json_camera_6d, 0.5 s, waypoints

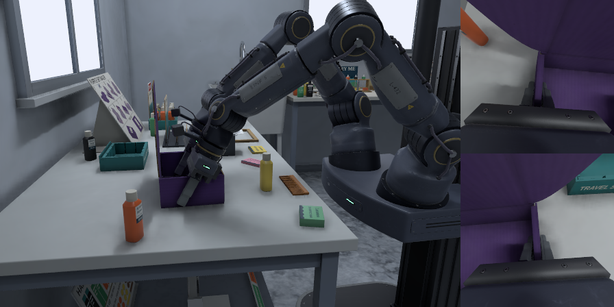R -150 46 1075, -49 86 15, -18 -26 95, 13. L -113 106 864, -48 86 15, -19 -27 94, 13. Base. Camera 353, 0 -96 -27
{"right": {"position": [-0.150, 0.046, 1.075], "rotation": [-0.854, -0.436, -0.284, -0.181, -0.263, 0.948], "gripper": 0.013}, "left": {"position": [-0.113, 0.106, 0.864], "rotation": [-0.858, -0.422, -0.292, -0.187, -0.272, 0.944], "gripper": 0.013}, "base": [0.000, 0.000, 0.000]}

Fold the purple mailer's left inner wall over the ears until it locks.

{"right": {"position": [-0.150, -0.002, 1.061], "rotation": [-0.848, -0.451, -0.280, -0.177, -0.257, 0.950], "gripper": 0.068}, "left": {"position": [-0.113, 0.092, 0.860], "rotation": [-0.843, -0.449, -0.297, -0.193, -0.263, 0.945], "gripper": 0.030}, "base": [0.000, 0.000, 0.000]}
